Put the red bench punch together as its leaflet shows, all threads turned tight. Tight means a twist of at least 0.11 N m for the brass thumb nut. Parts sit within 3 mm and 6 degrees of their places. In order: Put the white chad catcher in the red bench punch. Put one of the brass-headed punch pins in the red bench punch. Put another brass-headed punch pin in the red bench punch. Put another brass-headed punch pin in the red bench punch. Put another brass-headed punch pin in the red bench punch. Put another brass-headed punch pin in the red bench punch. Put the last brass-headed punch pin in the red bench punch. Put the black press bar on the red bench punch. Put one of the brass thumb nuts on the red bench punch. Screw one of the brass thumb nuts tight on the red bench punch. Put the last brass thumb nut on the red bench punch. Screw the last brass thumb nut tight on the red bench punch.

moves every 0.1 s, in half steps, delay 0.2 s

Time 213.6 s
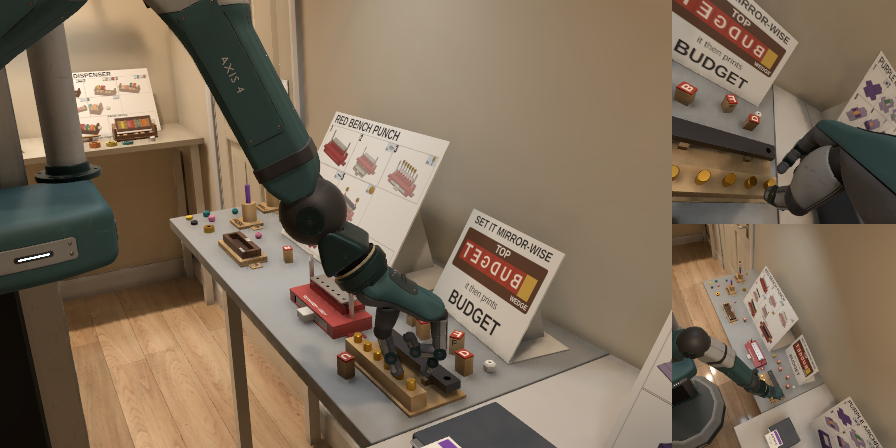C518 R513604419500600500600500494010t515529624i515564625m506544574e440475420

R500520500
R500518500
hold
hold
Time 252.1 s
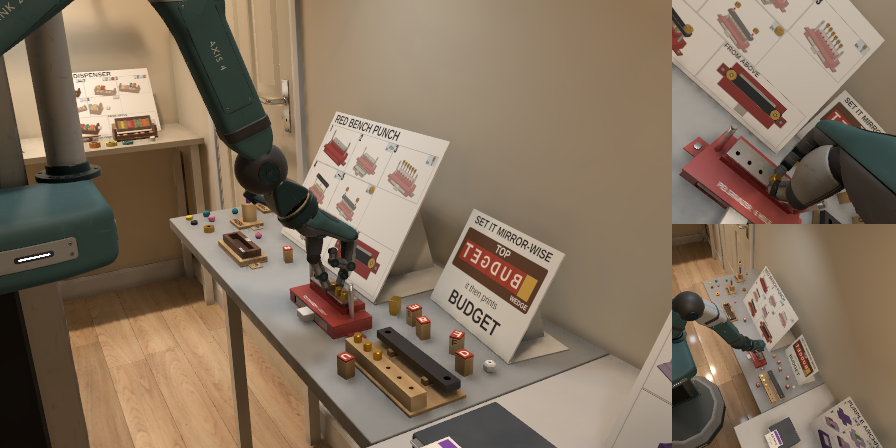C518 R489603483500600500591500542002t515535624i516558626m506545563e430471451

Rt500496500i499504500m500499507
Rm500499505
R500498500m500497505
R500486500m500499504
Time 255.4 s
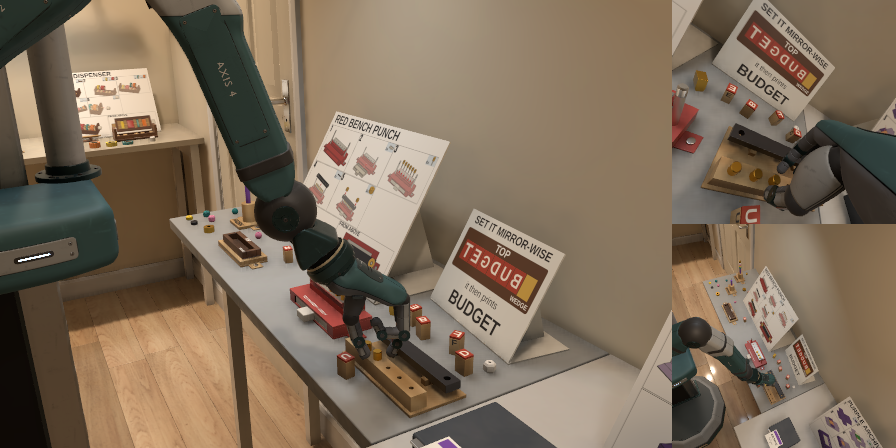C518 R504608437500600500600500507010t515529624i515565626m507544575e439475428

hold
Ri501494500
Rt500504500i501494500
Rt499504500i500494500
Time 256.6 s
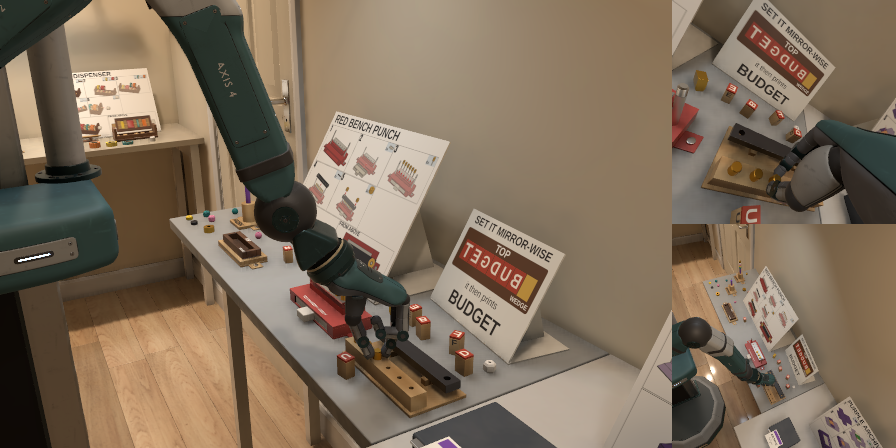C518 R504608437500600500600500507000t515535624i517557626m507544571e439475428

R500498500
R500484500m500500497
R500468500
R498454501
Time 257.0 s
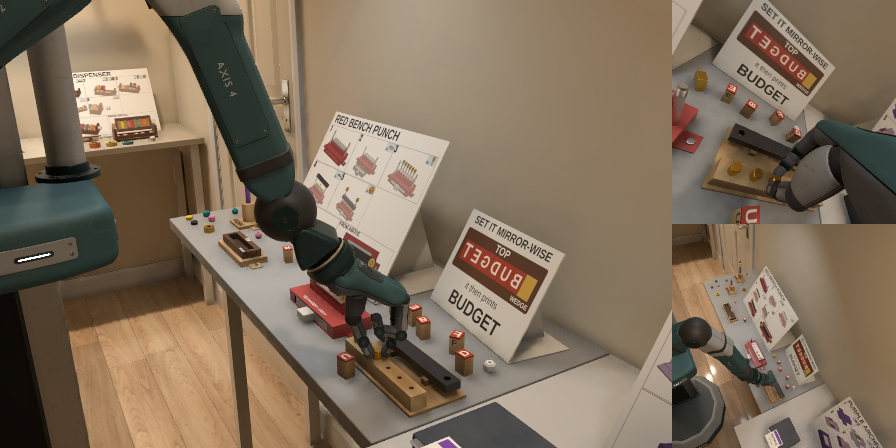C518 R504607437500600500600500507001t515535624i517557626m507544568e439475428

R496446505m500500497
R493434519500496500500
R488424536500492500500
R479430559500486500500t501509497m500501498
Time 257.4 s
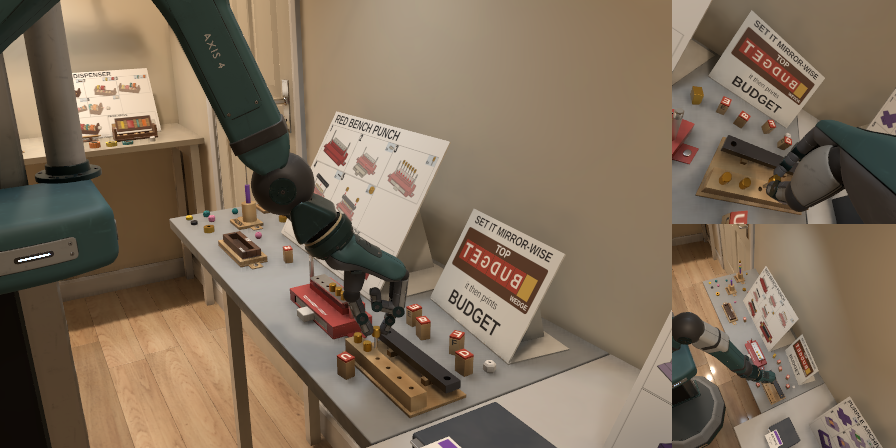C518 R504598437500600500600500507001t515535624i517557626m507544565e434469428

R474446578500482500500
R468470593499480502500
R467488603500478500500
R464500606500476500500
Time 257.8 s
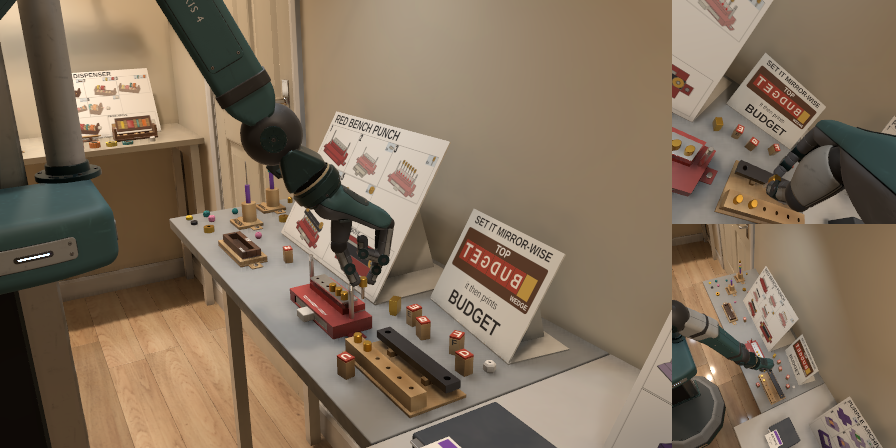C518 R500585450501600500598499518001t516535624i517557626m507545563e424460432

R464502606500476500500
R464508606502478501500
R465518602502478501500
R471534588500482500500
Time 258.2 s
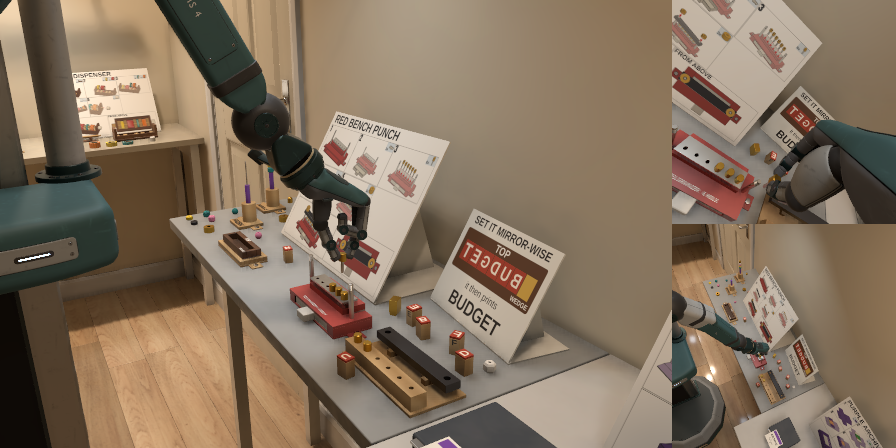C518 R493584470501600500594499534001t516535624i517557626m507545563e420459440

R478546564500486500500
R487546538
R493536519
R496520507500500500500
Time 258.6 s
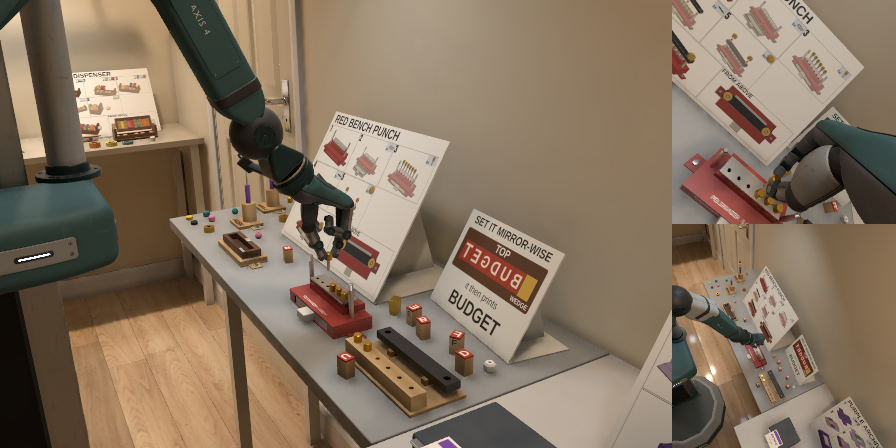C518 R488592486500600500589500545001t516535624i517557626m507545563e422463449

hold
R499500502500500500500
hold
R500500500
R500506500
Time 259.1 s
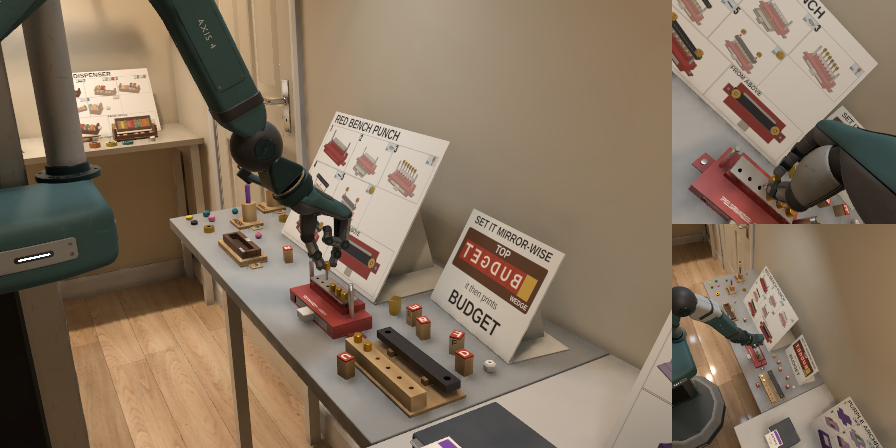C518 R487595487500600500589500545001t516535624i517557626m507545563e425466451

R500510500
R500512500
R500512500
R500512500
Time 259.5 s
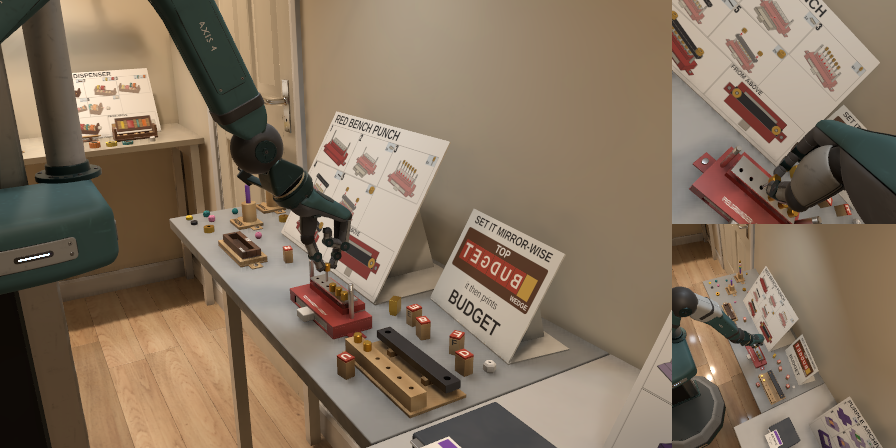C518 R487597487500600500589500545001t516535624i517557626m507545563e426467451

R500512500t502509497
hold
hold
hold
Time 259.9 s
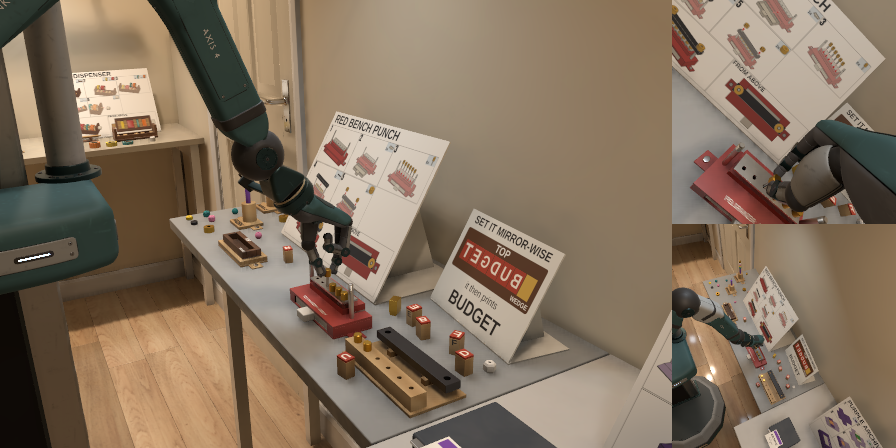C518 R487599487500600500589500545001t516535624i517557626m507545563e427468452

R498508499
R500516500
R500518500
R500514500t501506498i501493497
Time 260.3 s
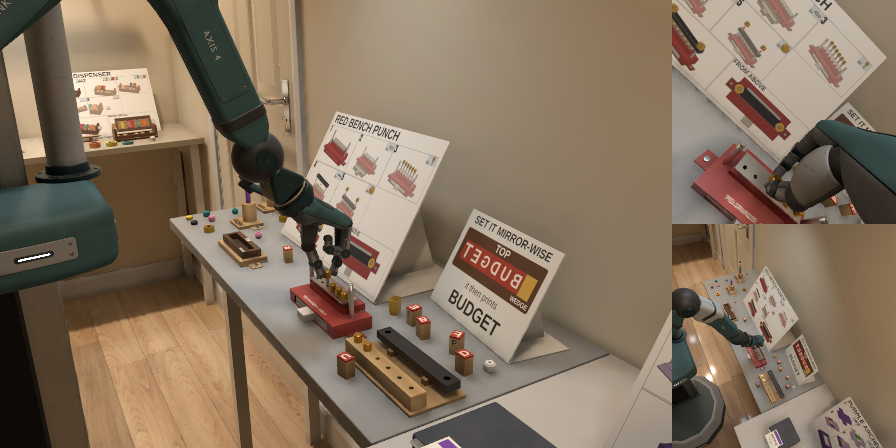C518 R487600487500600500589500545001t516535624i517557626m507545563e427469452

R498508499t500502499i500497499
Rt500499500i500501500
Rt500497500i500503500
Rt500495500i500505500
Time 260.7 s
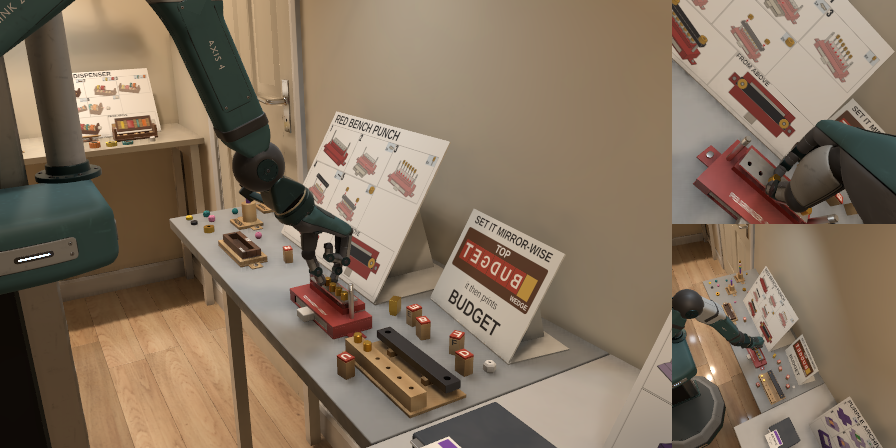C518 R487603487500600500589500545002t517534624i517557625m507545563e429471453

Rt499494500i499508499m500499505
Rt499497501i499506500m500499504
Rm500499508
R500496500m500500505
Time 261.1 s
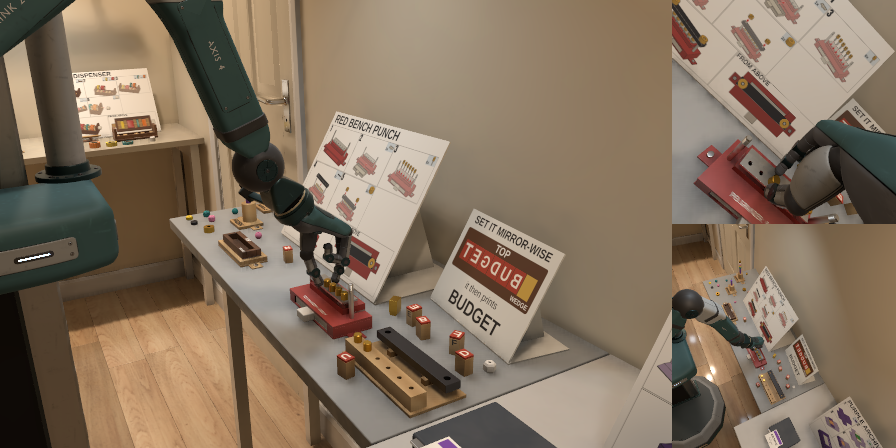C518 R487603487500600500589500545009t516530624i516562625m507545563e429471453

R500482500
R502464494m500500502
R506444477500504500500m499500502
R512434456500510500500
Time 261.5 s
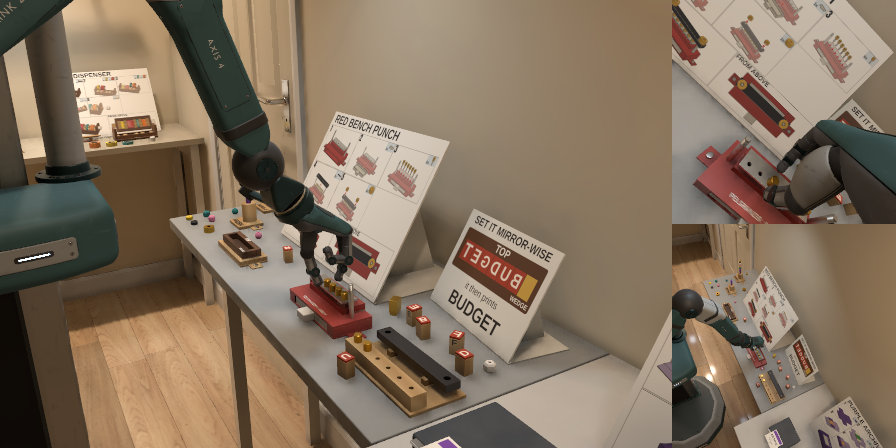C518 R487602487500600500589500545011t516528625i516565625m507544570e428470453

R522446429500516500500m500500502
R528468406500522500500m500500502
R534486393500524500500
R536496387500526500500
